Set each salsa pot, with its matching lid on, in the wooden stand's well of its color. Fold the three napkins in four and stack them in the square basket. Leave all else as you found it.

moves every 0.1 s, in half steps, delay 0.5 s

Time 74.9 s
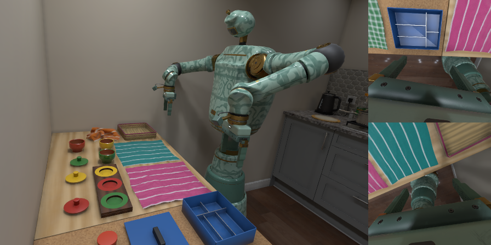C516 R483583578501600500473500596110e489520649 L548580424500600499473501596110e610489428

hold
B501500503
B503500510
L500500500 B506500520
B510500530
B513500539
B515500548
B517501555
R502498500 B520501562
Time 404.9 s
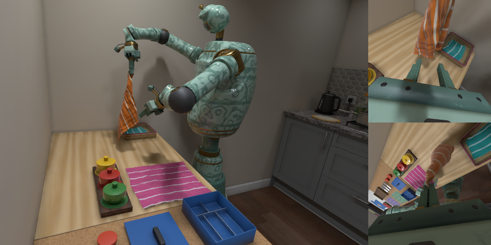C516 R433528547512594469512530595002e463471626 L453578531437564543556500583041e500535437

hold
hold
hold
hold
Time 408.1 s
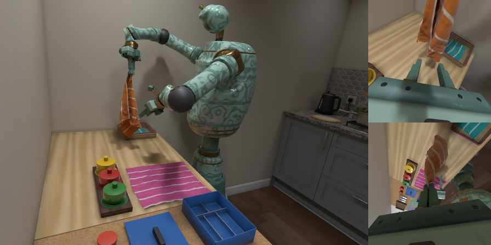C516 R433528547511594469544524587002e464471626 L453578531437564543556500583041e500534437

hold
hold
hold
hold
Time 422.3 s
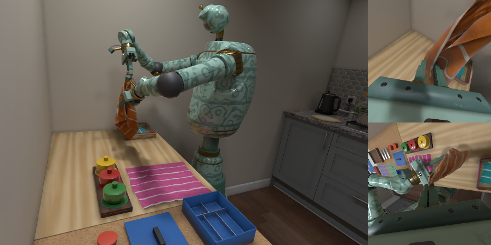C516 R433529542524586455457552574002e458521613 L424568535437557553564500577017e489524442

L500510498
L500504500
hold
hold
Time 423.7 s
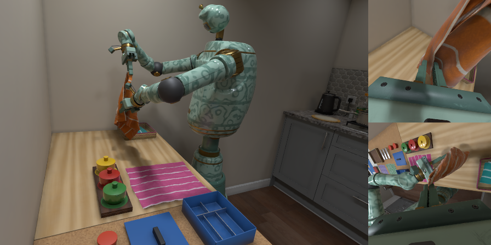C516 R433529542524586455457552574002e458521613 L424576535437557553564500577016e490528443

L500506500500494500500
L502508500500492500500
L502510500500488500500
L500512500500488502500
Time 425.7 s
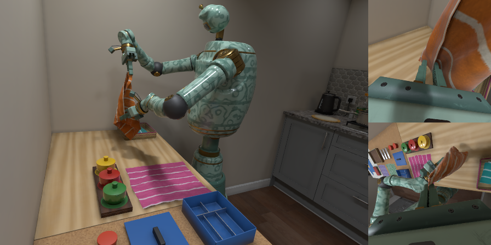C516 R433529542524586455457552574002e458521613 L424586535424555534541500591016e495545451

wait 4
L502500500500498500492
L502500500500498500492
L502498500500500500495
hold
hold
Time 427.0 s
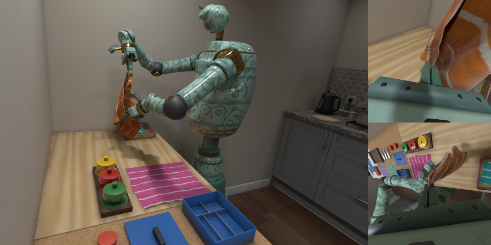C516 R433529542524586455457552574002e458521613 L424586535423555534540500591002e495545452

hold
hold
hold
hold
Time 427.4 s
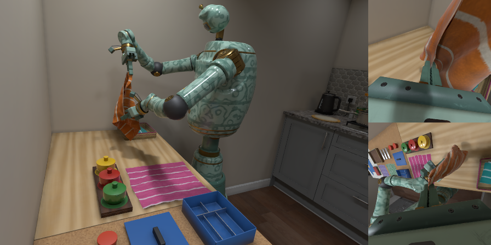C516 R433529542524586455457552574002e458521613 L424586535423555534540500591002e495545452

hold
hold
hold
R500500502499496504500 L503496492500502500500
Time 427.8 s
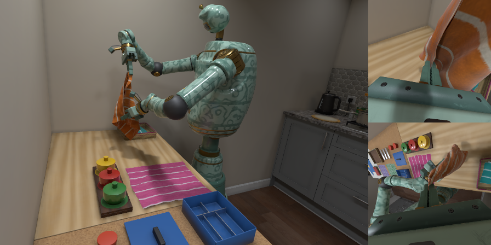C516 R433529542524586455457552574002e458521613 L424586535424555534540500591002e495545452

R497502504501492508500 L506494487498502498500
R497504504500488512500e499494508 L509492481499504496500e498478477
R495504505500484514500 L512490478499506496500
R493504507499484516500 L512488476497506495500
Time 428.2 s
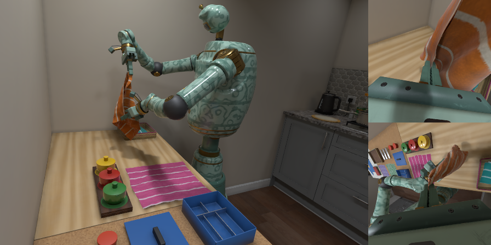C516 R433529542524586455457552574002e458521613 L424586535424555534540500591002e495545452

R495506505499484516500 L512488476497504495500
R495506505499484516500 L512488476497504495500
R493504507499484516500e501500508 L512490476499506494500
R493504507499482516500e500496512 L511488473499506494500
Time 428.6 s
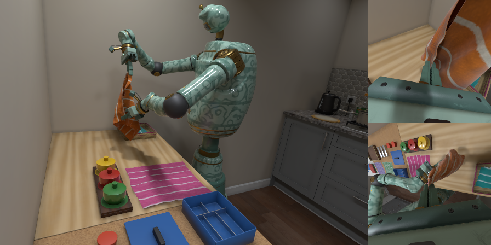C516 R432530543522587456449548571002e458521614 L425585532425556535542500591002e495543449

R493506507499482518500e501502508 L510488475497506495500
R495506505499484518500 L510488475497506495500
R495506507501484516500 L512488476497506493500
R493508507502484514500 L514484478497504493500
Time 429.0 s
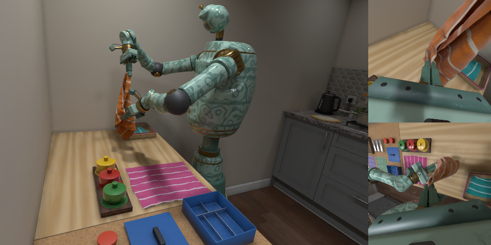C516 R431531544516589458435542563002e459522614 L428583526429560536546500589002e496538443

R491512507502484514500 L511480482495502493500
R490514509503484517500e503506509 L511478482495502493500
R492512511503484517500 L511478484495504493500
R492512509503484517500 L511478484495504491500
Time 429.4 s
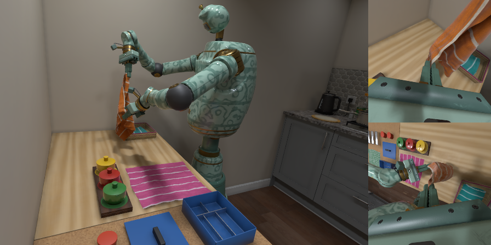C516 R429532545510591459422533554002e459523616 L430580521433563538549500587002e498532437

R493514507504484515500 L511478484495502491500
R493512507504484515500 L513478482495502493500
R490512509503484517500 L511478482493504493500
R490512509503482517500 L511478484495504491500
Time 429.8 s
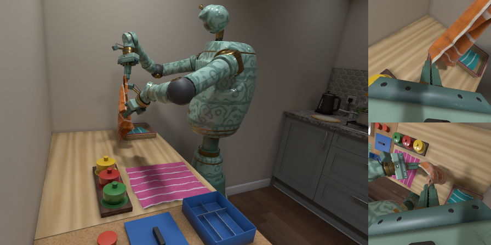C516 R427535547504592462413522544002e459525616 L432576516437568538551500586002e499526433

R492514509502482514500e505510509 L511478482495502491500
R492514509502484514500 L513480482495502493500
R490512509503484517500 L513478484495504493500
R493512507503484517500 L511478482493504491500e504466490
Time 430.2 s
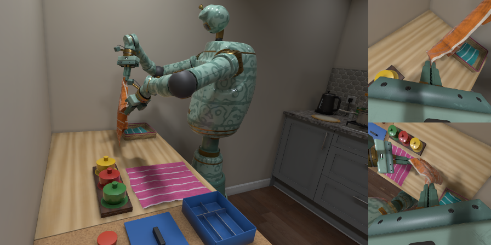C516 R425538549498593464406511534002e460528617 L435571512442573536553500585002e499520430

R493512507504484515500 L511478482493504491500e501468496
R490514509506482515500 L511476486485508493500e496468497
R492516509508480515500 L512476488476512496500e487466506
R492516509510480516500e506510503 L512474488472514497500
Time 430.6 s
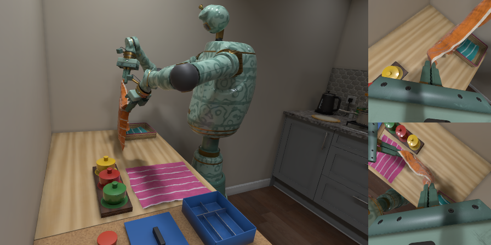C516 R423541551492593465402499521002e462531618 L437567509447577535554500584002e501514428

R492516509510480514500e502502511 L510474488472514497500
R492516509510480514500e505506507 L510474488470514495500
R492516509510480514500 L510474488472514495500
R493514507510480514500 L510476489474514496500
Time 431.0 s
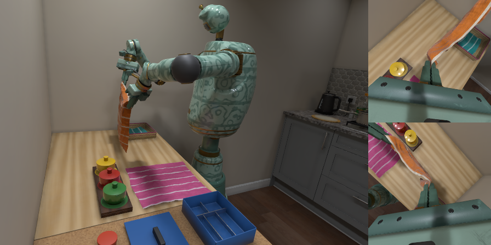C516 R421544552485593466401487508002e464535617 L440562505453583530559504581002e501508426

R493514505508482513500 L510478489476512496500
R495510503504488511500 L508482491480508499500
R497506504503492507500 L505488495488504498500
L504494499494502499500
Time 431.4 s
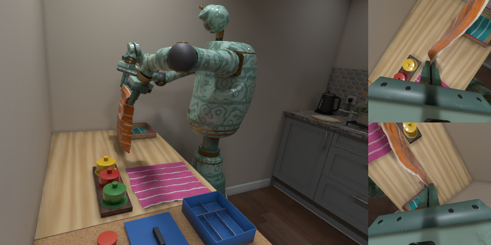C516 R419548554481594470403478493002e465537618 L442557502457588518566517573002e497500429

R502500500502498500500
R502500500
hold
hold
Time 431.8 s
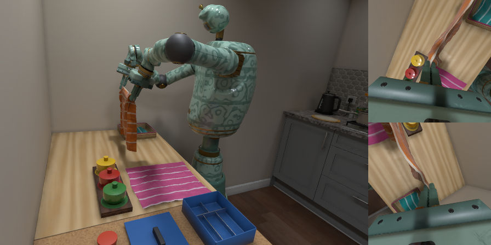C516 R417551555475593473407469479002e467541617 L444552500460592505572528563002e494493432

hold
hold
hold
hold
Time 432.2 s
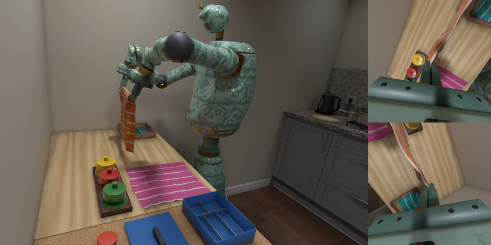C516 R417551555475593473408469477002e467541617 L444552500461592504573529562002e494492432

hold
hold
hold
hold
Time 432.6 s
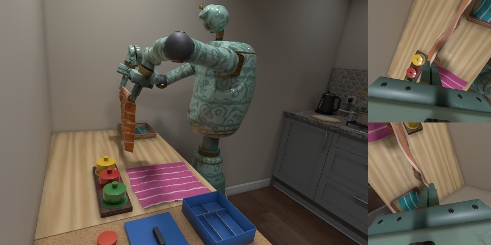C516 R417551555475593473408469477002e467541617 L444552500461592504573529562002e494492432

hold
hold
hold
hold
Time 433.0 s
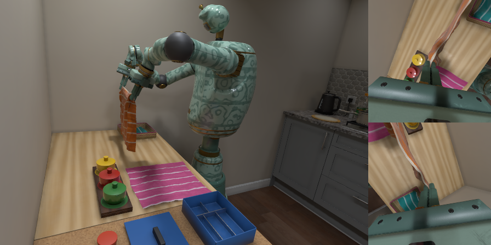C516 R417551555475593473408469477002e467541617 L444552500460592504573529562002e494492432

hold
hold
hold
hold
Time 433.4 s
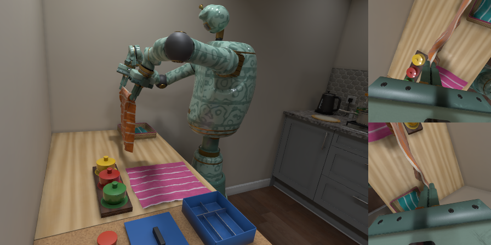C516 R417551555475593473408469477002e467541617 L444552500460592504573529562002e494492432

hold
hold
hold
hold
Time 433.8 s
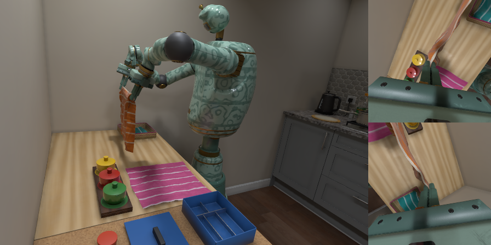C516 R417551555475593473408469477002e467541617 L444552500460592504573529562002e494492432

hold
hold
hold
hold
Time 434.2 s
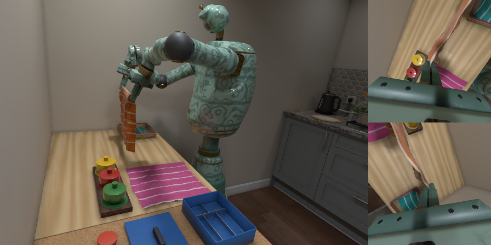C516 R417551555475593473408469477002e467541617 L444552500460592504573529562002e494492432

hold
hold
L500498500500502500500
R502500502502498500500 L502500500498504498500
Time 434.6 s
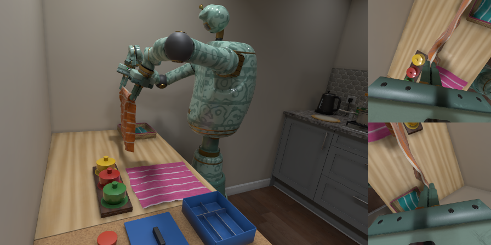C516 R417551555475593473408469477002e467541617 L444552500460592504573529562002e494492432

R504500503504496499500 L506502499495506493500
R505502505508496499500 L508502499492510488500
R505502507511494498500 L508502499490512486500
R505502507512492498500 L510502500490512486500
R505502507512494498500 L511502498490512486500
R507504507511494498500e490478511 L511502498490512486500
R507504507511492498500e490476512 L511502498490512486500
